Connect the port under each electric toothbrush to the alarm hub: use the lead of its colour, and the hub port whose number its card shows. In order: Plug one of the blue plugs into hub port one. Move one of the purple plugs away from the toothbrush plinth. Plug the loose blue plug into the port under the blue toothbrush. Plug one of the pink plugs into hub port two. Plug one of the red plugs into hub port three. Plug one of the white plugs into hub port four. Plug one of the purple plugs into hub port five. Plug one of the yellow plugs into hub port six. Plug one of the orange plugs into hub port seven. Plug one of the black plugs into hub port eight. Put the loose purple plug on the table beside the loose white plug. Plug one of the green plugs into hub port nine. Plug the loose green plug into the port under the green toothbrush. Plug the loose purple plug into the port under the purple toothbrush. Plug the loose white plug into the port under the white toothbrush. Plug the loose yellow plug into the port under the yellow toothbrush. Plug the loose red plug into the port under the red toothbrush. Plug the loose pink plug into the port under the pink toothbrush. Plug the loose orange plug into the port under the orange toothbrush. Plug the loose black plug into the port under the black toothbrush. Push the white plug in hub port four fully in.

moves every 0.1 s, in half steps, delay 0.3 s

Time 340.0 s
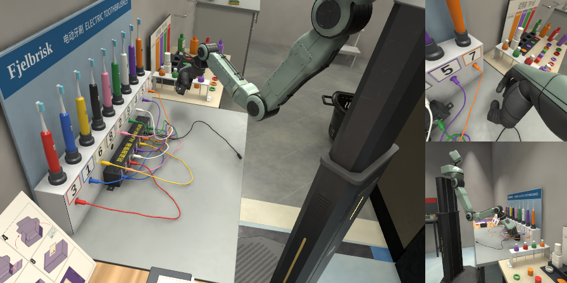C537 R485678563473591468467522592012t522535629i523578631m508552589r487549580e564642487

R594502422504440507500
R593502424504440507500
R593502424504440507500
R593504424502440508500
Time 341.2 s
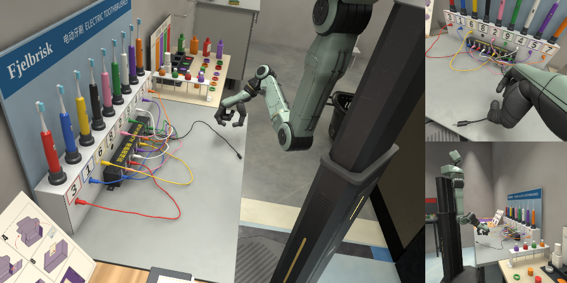C537 R539689520500593463400503508012t522535629i523578631m508552589r487549580e586650461

R527540477500482502500
R519526483500488502500
R510514491
R503506497500498498500
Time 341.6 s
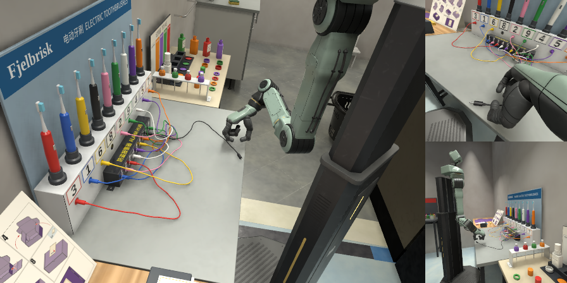C537 R548702512504593462401500489012t522535629i523578631m508552589r487549580e587650457

hold
hold
hold
hold
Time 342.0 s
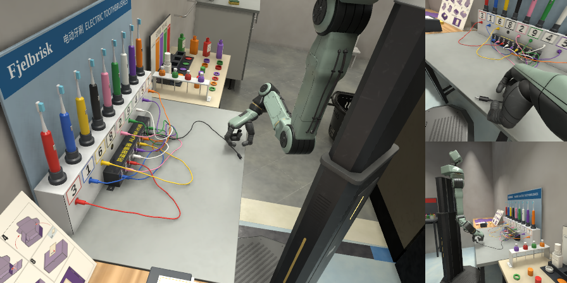C537 R550705510506593463401500485012t522535629i523578631m508552589r487549580e587650456

hold
R499498502
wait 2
R500506492
R502514483502498501500
R504524472
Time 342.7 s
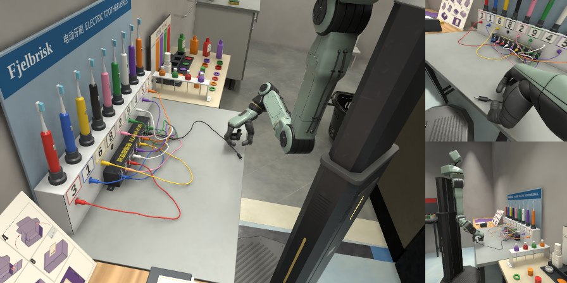C537 R550704511506593463401500485012t522535629i523578631m508552589r487549580e587650457

R505530468502498500500
R504532474502498500500
R503528485
R502522493
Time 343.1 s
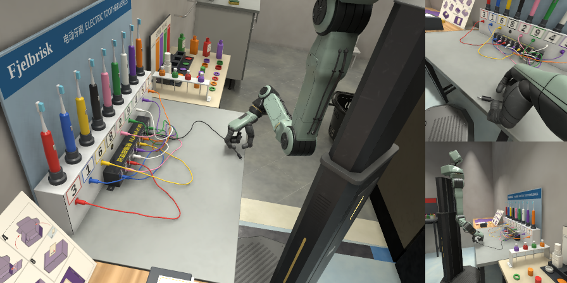C537 R550707507506593464401500484012t522535629i523578631m508552589r487549580e588650453

R501514498
hold
R500506500t499502501i500497501
Rt500503501i501496501
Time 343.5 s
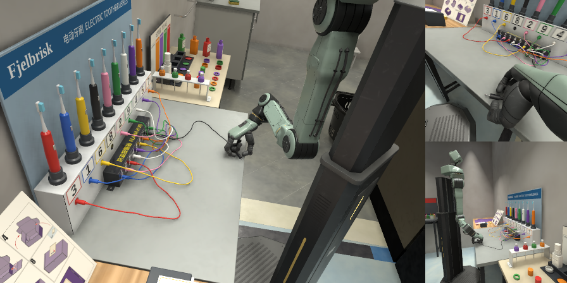C537 R551713503506593464401500483012t522535628i523578630m508552589r487549580e588649450

Ri501496501
Rt499503500i500495500
Ri500495500
Rt499503500i500495500
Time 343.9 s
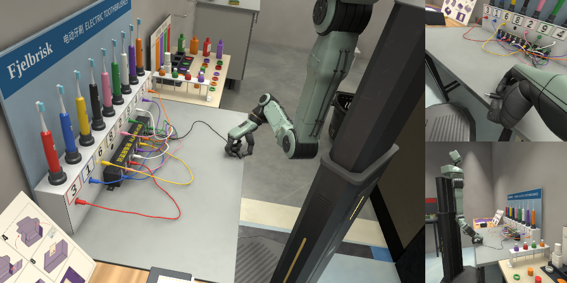C537 R551714504506593465401500483009t523536628i524576630m508552589r487549580e588649450

Ri500496501
Rt499502501i500496501
Rt499500500i500499499
Rt500504498i501496497m500500497r500500497
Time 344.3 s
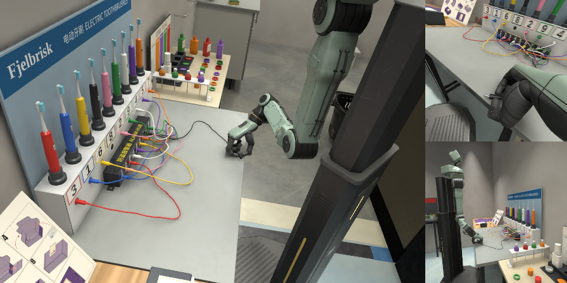C537 R551714504506593465401500483003t523539628i524570630m508552589r487549580e588649450

Rt500507496i501493495m500499496r500500496
Rt500508497
Rt500509497i501492497m500500496r500500497
Rm500500496r500500497
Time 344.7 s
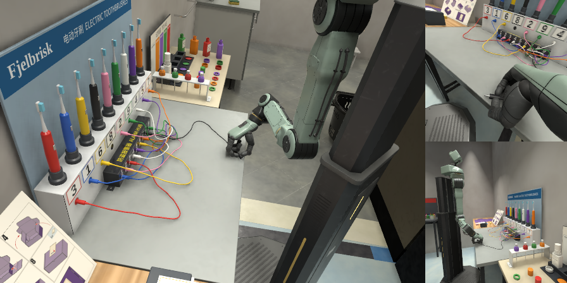C537 R551714504506593465401500483001t523540627i525568630m508552589r487549579e588649450

Rm500500496r500500497
Rt500509497i501492497m500500496r500501497
Rm500500496r500501497
R498500499
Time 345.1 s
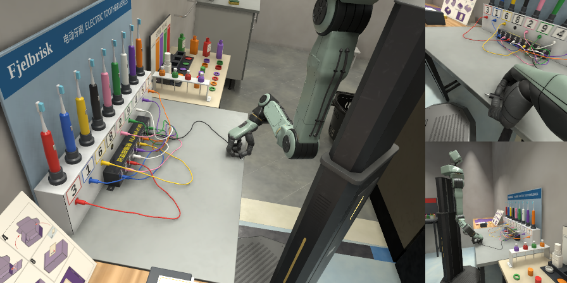C537 R551714504506593465401500483000t523541627i525567629m508552583r487549574e588649450

R496494501501498496500m500501497r500501497
R492480500500498492500
R484460500500502492500t500506497i501494497m500501498r500501498
R470444495502510489500t500504499i501497499m500501499r500501498
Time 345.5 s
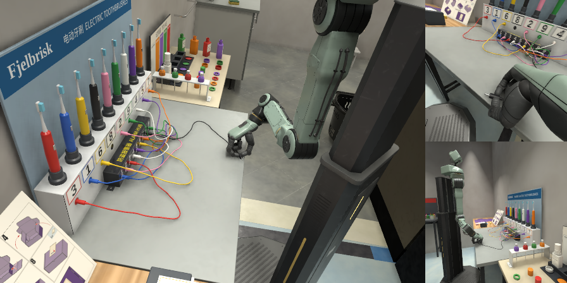C537 R551714504506593465401500483000t523541628i525566630m508552578r487550571e588649450

R452428489502518489500t500504498
R437420484500528490500t500506498i501495498
R428416482499534488500t501507497i501494497
R423424479497538488500t501508496i501493496
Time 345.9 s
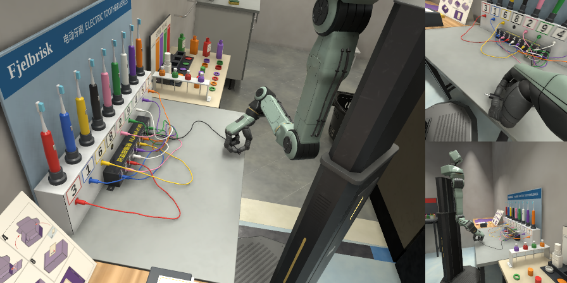C537 R548706503513593465401508485000t523541628i525567630m508553576r487551568e589649449

R418440477498540490500t501509496i501492495
R416456477496542493500i502491495
R416474475497546495500t501511495i502490495
R415488473497548495500
